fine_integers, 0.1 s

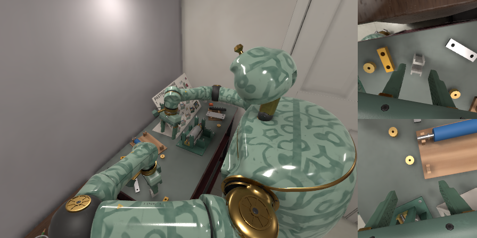R 498 -106 926, 6 23 -97, 96 -27 -1, 73. L 425 151 864, 0 0 -100, 91 -42 0, 41. Base. Camera 125 425 1514, 40 -69 -61, -88 -48 -3
49844,-10585,92624,-23732,-17990,-2811,7294,42461,15132,86429,-26399,-16964,-38,4059,0,0,0

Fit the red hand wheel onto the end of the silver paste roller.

53007,-6079,91975,-24106,-16380,-4257,7294,42451,15144,86461,-26416,-16967,-33,4059,1,-2,0
